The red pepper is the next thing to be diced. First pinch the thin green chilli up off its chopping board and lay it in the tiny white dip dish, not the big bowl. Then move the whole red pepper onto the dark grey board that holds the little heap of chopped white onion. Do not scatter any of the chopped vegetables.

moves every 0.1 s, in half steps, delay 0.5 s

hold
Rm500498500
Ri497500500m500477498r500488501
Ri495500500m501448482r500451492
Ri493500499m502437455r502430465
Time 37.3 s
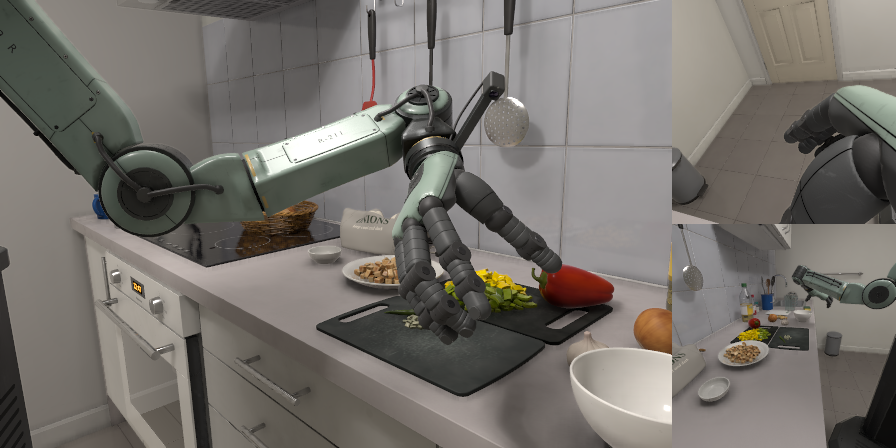C511 R540534356555565448426509434115t519487648i527625649m505626650r484626645e447514392

Rm502455450r503442438
Rm502482466r503474446
hold
Rm500499493
Ri500501500m500499494
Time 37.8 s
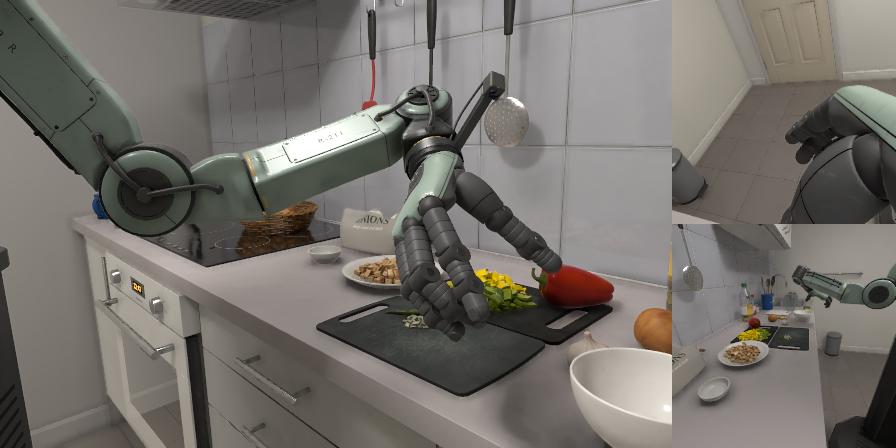C511 R540534356555565448426509434105t519487648i524625649m505597645r484605646e447514392

R498500501499496503500t500503501i500497500
R497500504498488508500t500507501i500493500
R498500508495480512500t500510501i500491500
R498500513494474515500t500511500i500491500
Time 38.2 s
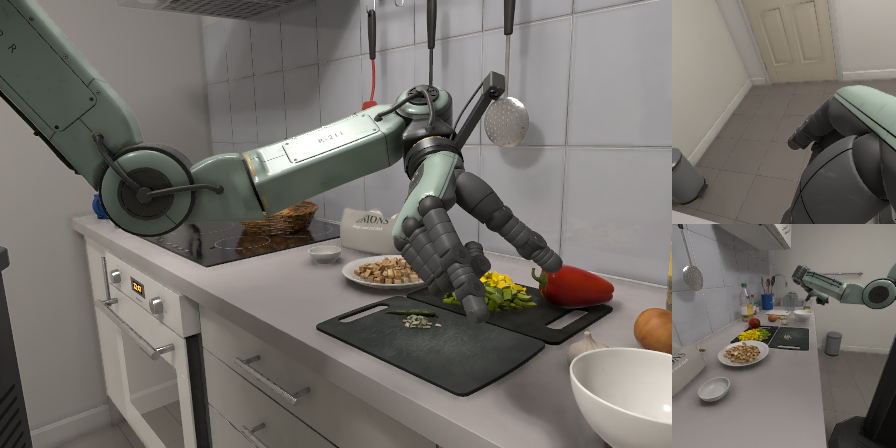C511 R540534356555565448426509434081t520487647i520621650m508553595r486548582e447514392

R495502516493470517500t500510500i500490500
R494504522492468518500t500510500i500490498
R494504526491466516500t500510500i500490492
R494504531491466516500t500510495i501490486
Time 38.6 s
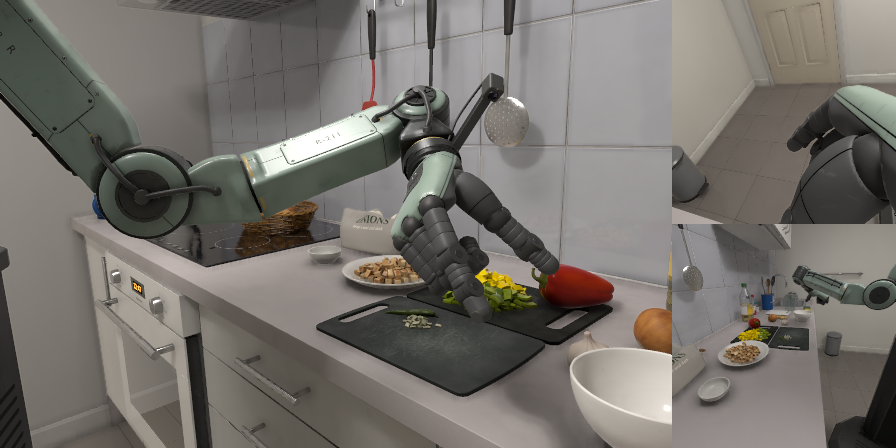C511 R540534356555567449428506430075t520490648i520617650m508552589r486548580e446515392

R491506534491468516500t501511488i502491484
R491508537492468514500t501509484i502491489
R492508536491466512500t501507486i501491495
R492508536491466512500t501507491i501491499
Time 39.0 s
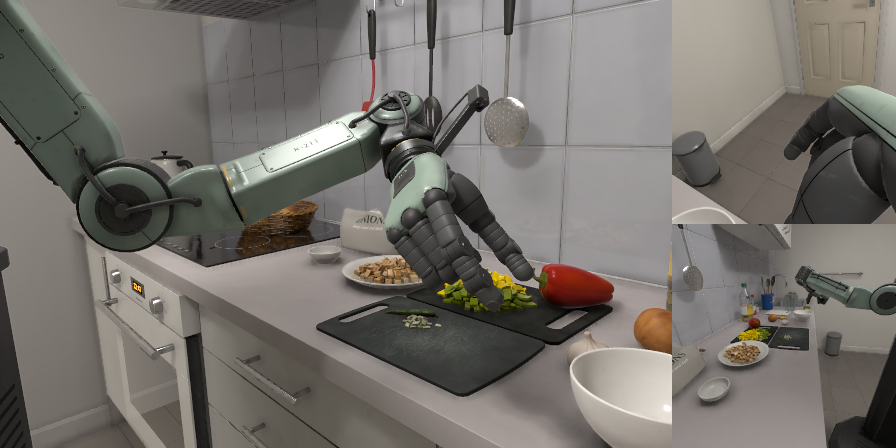C511 R539535360556571458446494416055t520504649i520603650m508552589r486548580e440518392

R491508537490466510500t501509496i501490500
R491508537490464510500t501510499i501495500
R493508538490464510500i501495500
R493508538489466508500t500506500i500496500
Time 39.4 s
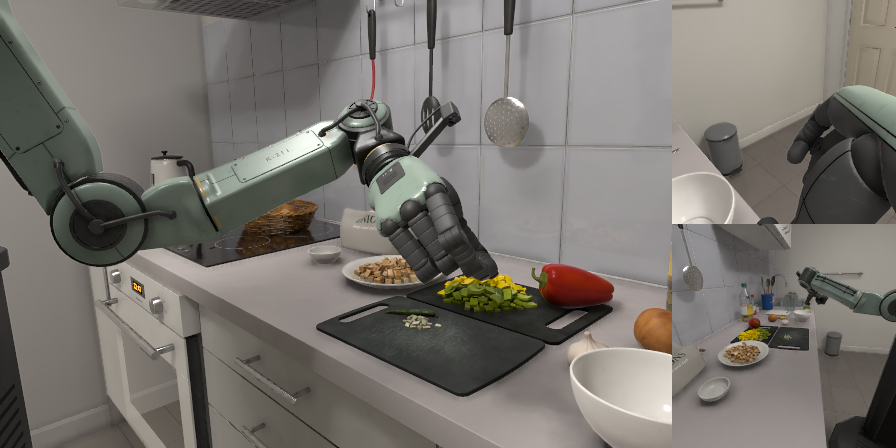C511 R537536368557576468470482406033t521519638i522589632m508552589r486548580e431522392

R493510538489466508500t500507500i500496500
R492510536490464507500t500499499i500497499r500501499
R492508536490464507500t501506496i502490495m500501497r500501497
R491508537489466506500t500499500i500499500m500501500r501500500
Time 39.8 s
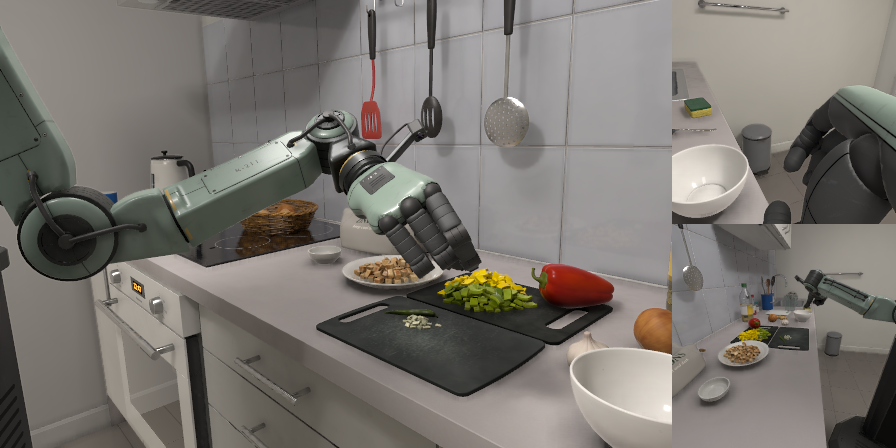C511 R535538378557579478502472404016t522530629i523578631m508552589r486548580e420527391

R491510537489466506500t500502501r500500501
R493510538489464504500t500500501i500502501r500500501
R493510538489464504500t500502500i500502500
R492512536489464504500
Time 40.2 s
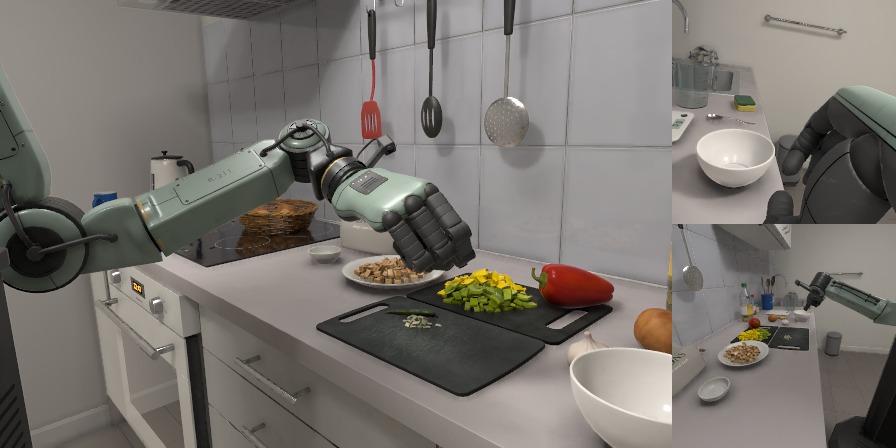C511 R534540387556581486529465411009t522535629i524573630m508552589r486548580e411529389

R492510536489464504500i499502501
R491510534489464504500
R493510533488464502500
R494510531488464502500
